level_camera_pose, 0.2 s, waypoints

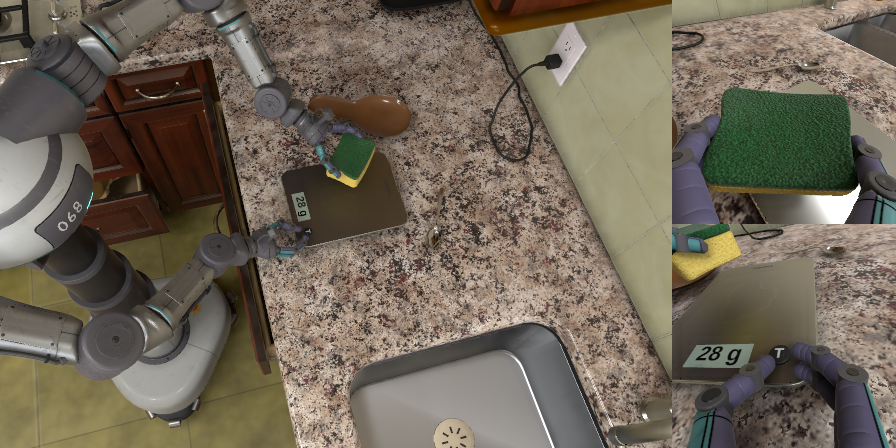R -24 945 401, 82 40 41, 40 11 -91, 11, tips 0 -12 96, 8 10 97, -8 11 97. L 64 894 546, 80 45 -39, -44 -1 -90, 80, tips 0 47 95, 8 -44 96, -8 -46 95. Camera 978, 4 91 41, 100 -5 0
R494736350582540541540511409011t500500500i500500500m500500500 L516723387580545461456499410080t500500500i500500500m500500500

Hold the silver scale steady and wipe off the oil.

R494737350582541541540511409013m500504501 L518723390586545475472500404065t500496501i500503501m500504501
